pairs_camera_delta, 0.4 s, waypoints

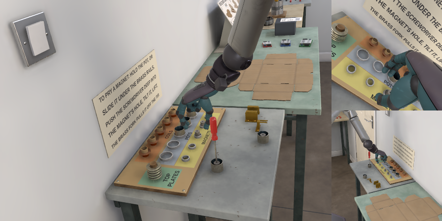R 89 40 965, 8 88 47, -95 -7 29, 44, tips 15 18 125, 24 76 126, 6 77 125, -10 41 66, -22 39 60. Base. Camera 554, -15 -88 -44

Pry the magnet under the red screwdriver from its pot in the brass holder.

position x=+48 y=+12 z=-67 rotation rx=+0.5 ry=-4.9 rz=+1.4 grip=+1 thumb thumb_x=+0 thumb_y=+0 thumb_z=+0 index index_x=+0 index_y=-1 index_z=+0 middle middle_x=+0 middle_y=+0 middle_z=+0 ring ring_x=+0 ring_y=+0 ring_z=+0 little little_x=+0 little_y=+0 little_z=+0 | base forward=+0 left=+0 turn_left=+0.0
